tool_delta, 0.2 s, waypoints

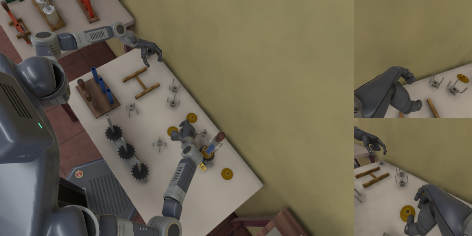R 115 1136 411, -47 83 29, 54 1 84, 25, tips 16 19 106, 16 74 107, 6 43 74, -10 41 66, -21 39 59. L -7 1074 747, 32 82 -47, -83 0 -56, 51, tips 15 -14 125, 24 -79 125, 6 -80 126, -10 -40 66, -22 -39 59. Base. Camera 1946, 9 92 38, 99 -10 0

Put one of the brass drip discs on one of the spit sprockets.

R486507519496499506501t500500500i500500500m500501499r500500498l500500500 L501501500500500500499t500500500m500501500r500500500l500500500 B500500500
